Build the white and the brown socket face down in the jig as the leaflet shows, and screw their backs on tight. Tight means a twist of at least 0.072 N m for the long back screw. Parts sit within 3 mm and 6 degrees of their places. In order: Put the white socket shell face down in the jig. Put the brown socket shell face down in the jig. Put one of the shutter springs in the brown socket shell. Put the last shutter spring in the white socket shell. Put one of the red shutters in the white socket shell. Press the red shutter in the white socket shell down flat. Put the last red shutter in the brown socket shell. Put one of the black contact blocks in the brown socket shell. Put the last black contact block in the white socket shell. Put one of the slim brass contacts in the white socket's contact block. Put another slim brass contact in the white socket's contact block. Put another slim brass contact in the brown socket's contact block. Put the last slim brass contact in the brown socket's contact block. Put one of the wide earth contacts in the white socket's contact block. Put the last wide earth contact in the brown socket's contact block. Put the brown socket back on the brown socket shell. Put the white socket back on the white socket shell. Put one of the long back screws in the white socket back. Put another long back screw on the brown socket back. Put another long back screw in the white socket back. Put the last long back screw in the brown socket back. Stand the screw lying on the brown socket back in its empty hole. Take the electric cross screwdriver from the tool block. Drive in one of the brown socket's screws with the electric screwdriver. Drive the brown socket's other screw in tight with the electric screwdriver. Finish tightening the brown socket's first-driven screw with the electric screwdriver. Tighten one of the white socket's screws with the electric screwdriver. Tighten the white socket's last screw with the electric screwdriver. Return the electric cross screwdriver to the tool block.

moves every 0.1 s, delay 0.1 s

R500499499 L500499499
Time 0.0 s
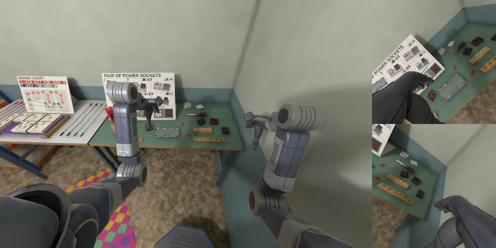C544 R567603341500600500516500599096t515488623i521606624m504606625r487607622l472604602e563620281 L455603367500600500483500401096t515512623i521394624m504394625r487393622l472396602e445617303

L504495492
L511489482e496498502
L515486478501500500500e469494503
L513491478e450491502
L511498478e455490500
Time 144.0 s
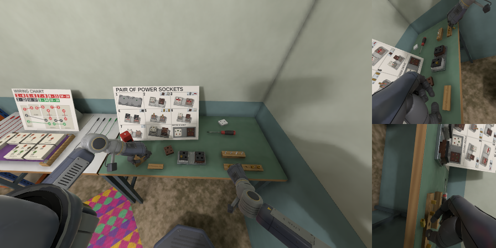C544 R568665328563565543443500582007t515531625i515562626m506544574r490540566l479539560e604613230 L442640331500600500414500449004t517467607i518439608m506457574r490460566l479461560e384603253

R497510502500504499500
R497512501500503499500
R499511500
R500506499
hold
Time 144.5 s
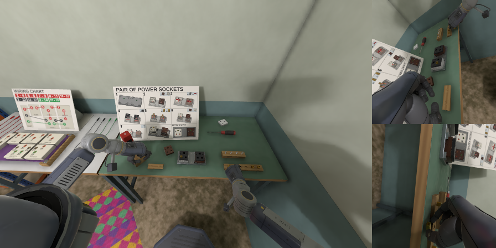C544 R567670328565564540447501585007t515531625i515562626m506544574r490540566l479539560e600617231 L442640331500600500414500449004t517467607i518439608m506457574r490460566l479461560e384603253

hold
Rt500506500i500495500
hold
Rt500507500i501494500
R501500499t500506500i501493500
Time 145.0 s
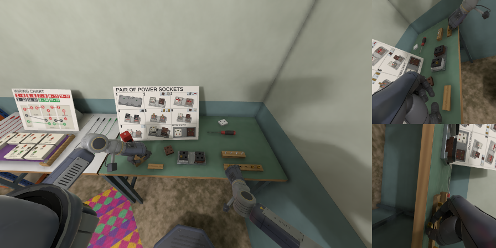C544 R567670328565564541447500585001t515535625i516559626m506544574r490540566l479539560e600617231 L442640331500600500414500449004t517467607i518439608m506457574r490460566l479461560e384603253

Rt500504498i501495498
Rt501508496i501491496m500500497r500500497l500500498
Rt501507497i501493497l501500497
Rt501505498i501496498m500500497r500500497
Rt501505499m500500497r500500497l500500497
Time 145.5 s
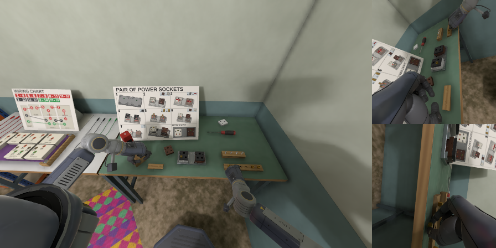C544 R567670328565564541447500585000t515536624i516557626m506544571r490540563l479539557e600617231 L442640331500600500414500449004t517467607i518439608m506457574r490460566l479461560e384603253

R500498499m500500497l500501498
R500493499r500501498
R500487500
R500483499
R500486499
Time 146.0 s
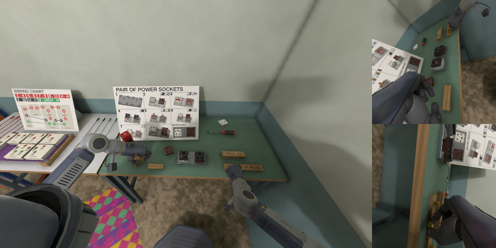C544 R567666328565564541447500585000t515536624i516558625m506544568r490541561l479540555e601616231 L442640331500600500414500449004t517467607i518439608m506457574r490460566l479461560e384603253

R500493499
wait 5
R500500499
hold
hold
R496494507498502507500
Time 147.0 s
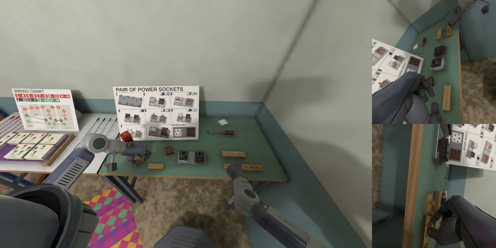C544 R567664328565564541447501585000t515536624i516558625m506544568r490541560l479540555e602615231 L442640331500600500414500449004t517467607i518439608m506457574r490460566l479461560e384603253

R491488514495504513500
R488485517494505515500
R489485517494505516500
R490486516494505516500
R490487516494505516500
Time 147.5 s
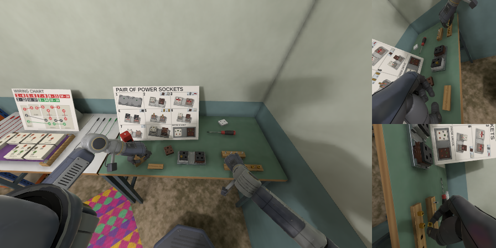C544 R561658336550582529454497589000t515536624i516558625m506544568r490541560l479540555e600617238 L442640331500600500414500449004t517467607i518439608m506457574r490460566l479461560e384603252

R490489516494506516500
R491490516494506516500
R491491515494505517500
R491491515494505516500t502505499
R492492515494505516500
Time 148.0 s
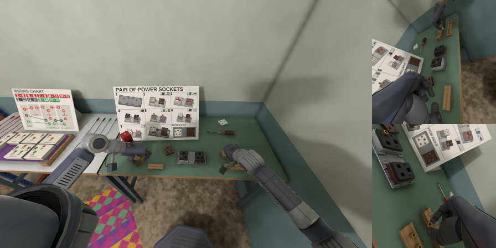C544 R555653344524596513465496594000t515536624i516558625m506544568r490541560l479540555e597618249 L442640331500600500414500449004t517467607i518439608m506457574r490460566l479461560e384603252

R491493515495505516500
R490494516496505516500
R488495518498505517500
R488497519499505517500
R489500518499506517500
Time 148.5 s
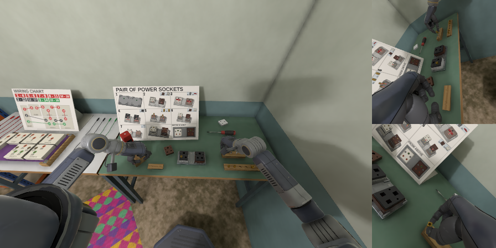C544 R548651354494600504475495597000t516536625i516558625m506544568r490541560l479540555e596616259 L442640331500600500414500449004t517467607i518439608m506457574r490460566l479461560e384603252

R489503518498506517500
R489505517498505518500
R490506516499505518500
R491507516499506517500
R490507515499506517500
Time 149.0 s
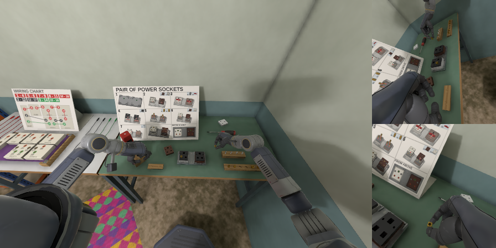C544 R540653363463593502488493599000t516536625i516558625m506544568r490541560l479540555e591618263 L442640331500600500414500449004t517467607i518439608m506457574r490460566l479461560e384603252

R490509514499505517500e492501507
R492512512499505515500e492502506
R495514510499504512500
R496520505499502507500
R498523502
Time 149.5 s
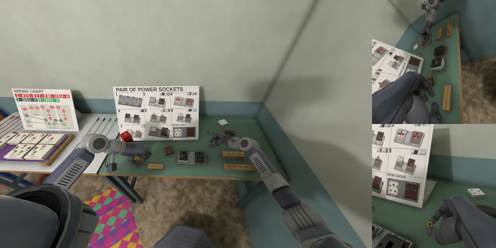C544 R535659371439580504498494600000t516536625i516558625m506544568r490541560l479540555e586620266 L442640331500600500414500449004t517467607i518439608m506457574r490460566l479461560e384604252

R499520500
R500514500
R501509499
R500505499
hold
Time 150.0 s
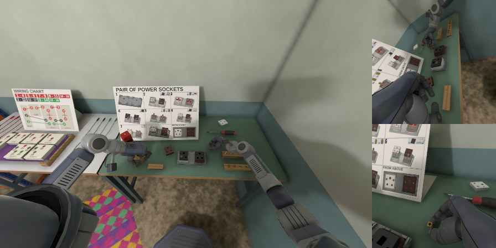C544 R535668371439579504498494600000t516536625i516558625m506544568r490541560l479540555e582621267 L442640331500600500414500449004t517467607i518439608m506457574r490460566l479461560e384603252

hold
R501499499
hold
Rt500504499i500497500
Rt500501500i500499500
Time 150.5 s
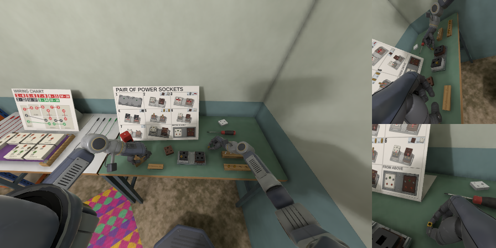C544 R535668371439579504498494600000t516536625i516558625m506544568r490541560l479540555e582621267 L442640331500600500414500449004t517467607i518439608m506457574r490460566l479461560e384603252

Rt500499500i500501500
Rt500498500i500502499
Rt500497500i500503500
Rt500496500i499504500
Rt500495500i499504500m500500502r500500502l500500502
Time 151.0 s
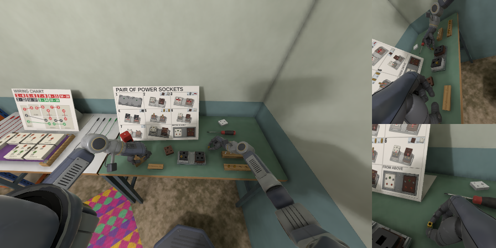C544 R535668371439579504498494600004t516533625i516561625m506544568r490541560l479540555e582621267 L442640331500600500414500449004t517467607i518439608m506457574r490460566l479461560e384603252

Rr500499503l500499503
Rm500500502r500499504
Rm500500502l500499502
Rm500500502r500500502l500500502
R500494499m500500502
R500489499500500499500t500499499i500501500m500500502
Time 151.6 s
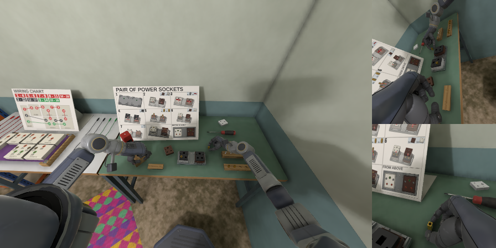C544 R535668371439579504498494600009t516529625i515564625m506544572r491540565l479539559e582621267 L442640331500600500414500449004t517467607i518439608m506457574r490460566l479461560e384603252

R499488499499500492500
R497491498499500485500i500501500m500500502
R495493498499501480500
R495493499498501477500e504487517
R495493500498501477500
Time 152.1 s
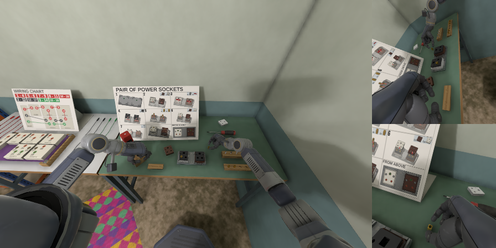C544 R534664371456590503498496600011t516528624i515565625m507544574r491540566l479539560e585618270 L442640331500600500414500449004t517467607i518439608m506457574r490460566l479461560e384603252

R496493500498501477500
R495494499498501478500
R495494500499500480500
R498496500500500488500
R500498499500500495500
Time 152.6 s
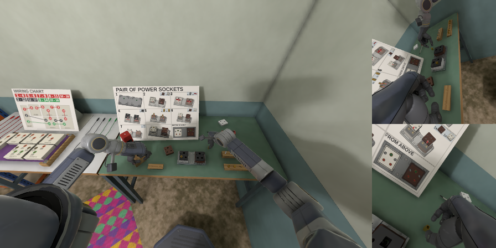C544 R533661371496600500498500600011t516528624i515565625m507544575r491540566l479539560e582612281 L442640331500600500414500449004t517467607i518439608m506457574r490460566l479461560e384603252

hold
hold
R501506500500501501500
R501513500
R501515500
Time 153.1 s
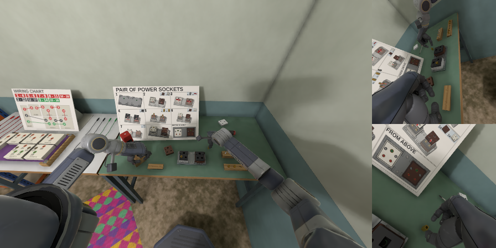C544 R533662372500600500499500600011t516528624i515565625m507544575r491540566l479539560e581612282 L442640331500600500414500449004t517467607i518439608m506457574r490460566l479461560e384603252

R501513499
R500508499
Re501498502
hold
Rt499503500i500496500
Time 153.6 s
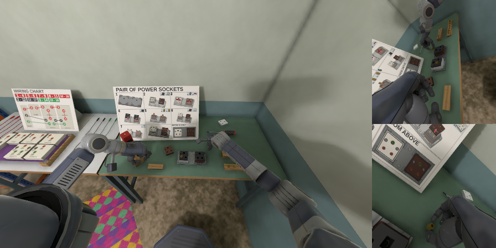C544 R533668372500600500499500600011t516528624i515565625m507544575r491540566l479539560e580613281 L442640331500600500414500449004t517467607i518439608m506457574r490460566l479461560e384603252

R501499499t499504500i500495500
Ri500495500
Rt500503500i500495500
Rt500503500i500495500
Ri501495500
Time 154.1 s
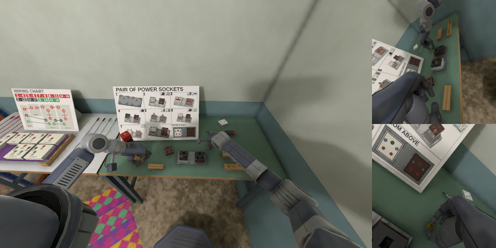C544 R533667372500600500499500600004t515532624i516560626m507544575r491540566l479539560e580612282 L442640331500600500414500449004t517467607i518439608m506457574r490460566l479461560e384603252

Rt500503501i501494500
Rt500501500i500497499m500500499
Rt500502499m500500498r499500499l500500499
Rt501502499m500500497r499500498l500500498
Rt501505499i501496499m500500497
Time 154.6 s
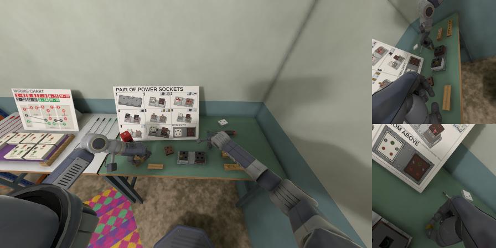C544 R533667372499600500499500600001t515533625i516556626m507544574r490540565l478539559e580612282 L442640331500600500414500449004t517467607i518439608m506457574r490460566l479461560e384603252

Rr500500498l501500498
hold
R500497499
R500486498
R497475497
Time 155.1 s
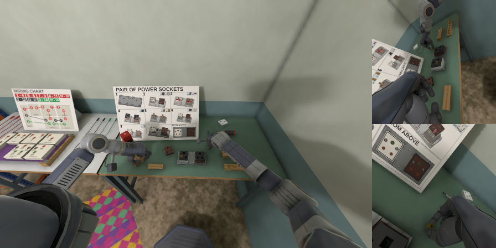C544 R533667372500600500499500600001t515534624i516556626m507544571r490540563l479539557e580612282 L442640331500600500414500449004t517467607i518439608m506457574r490460566l479461560e384603252

R485470490
R470471481500501500500
R461477476e490497509
R458483474499501500500
R457487473
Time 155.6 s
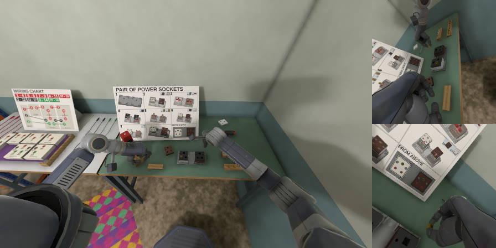C544 R521654365499600500500500600001t515534624i516556626m507544571r490540563l479539557e579611284 L442640331500600500414500449004t517467607i518439608m506457574r490460566l479461560e384603252

R456490473500501500500
R458495474
R462501476500501500500e478500509
R476512484
R490520492
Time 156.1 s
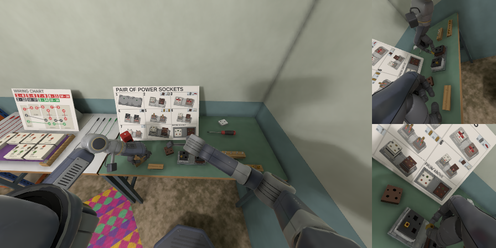C544 R498650351500600500502500600001t515534624i516556626m507544571r490540563l479539557e568612289 L442640331500600500414500449004t517467607i518439608m506457574r490460566l479461560e384603252

R498515497
hold
hold
hold
R500504499
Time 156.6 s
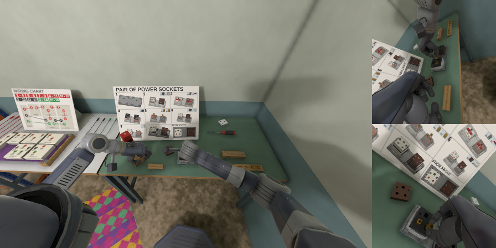C544 R496656350500600500502500600001t515534624i516556626m507544571r490540563l479539557e566613287 L442640331500600500414500449004t517467607i518439608m506457574r490460566l479461560e384603252

R500508500500501499500
R500510500
R501509499
R501506498
hold
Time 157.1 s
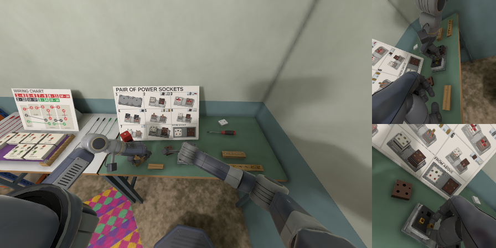C544 R495659350501600500503500600000t515534624i516556626m507544571r490540563l479539557e565614287 L442640331500600500414500449004t517467607i518439608m506457574r490460566l479461560e384603252

R501502499
hold
Rt501503499i500497499
Rt500501500i500499500
Rt500499500i500501500
Rt500498500i500503500
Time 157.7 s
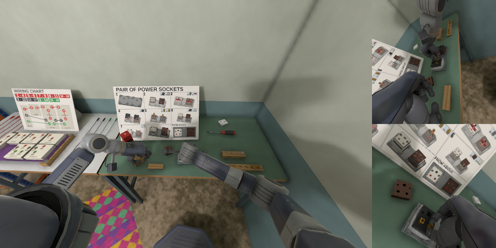C544 R495660350500600500503500600001t515534625i516555626m507544571r490540563l479539557e565614287 L442640331500600500414500449004t517467607i518439608m506457574r490460566l479461560e384603252

Rt500497500i500504500
Rt500496500i499506500
Ri498510501m500500502r500500502l500500501
Rt500500499i498510501l500500502
Ri498510501m500500502r500500502
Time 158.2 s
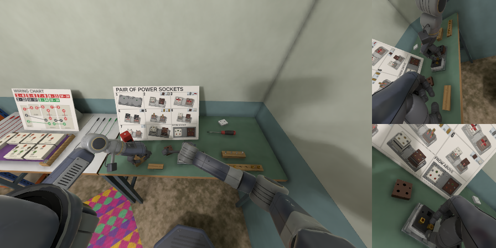C544 R495660350500600500503500600007t515529625i516558625m507544571r490540563l479539557e565615287 L442640331500600500414500449004t517467607i518439608m506457574r490460566l479461560e384603252

Ri499509501m500500502r500500502l500500502
R502499499t500501500
R502488499
R504476499t500498500i499506500
R516470497i500499500e514492503
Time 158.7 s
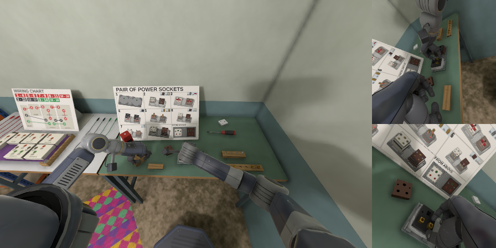C544 R496658350500600500503500600011t515530624i515568626m507544574r490540566l478539560e565614287 L442640331500600500414500449004t517467607i518439608m506457574r490460566l479461560e384603252

R531471494i500497500
R543480492i500496500
R549490490
R551496490e534507470
R551498491i500499500e532504469
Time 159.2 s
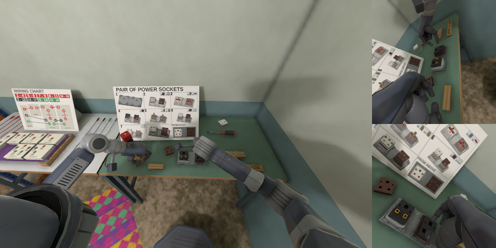C544 R513646347500600500503500600012t515528624i515566626m507544574r490540566l478539560e578615281 L442640331500600500414500449004t517467607i518439608m506457574r490460566l479461560e384603252

R551500491e529505466
R551501490e525505464
R551502490e522504463
R552503491e520501463
R551505491e517500463
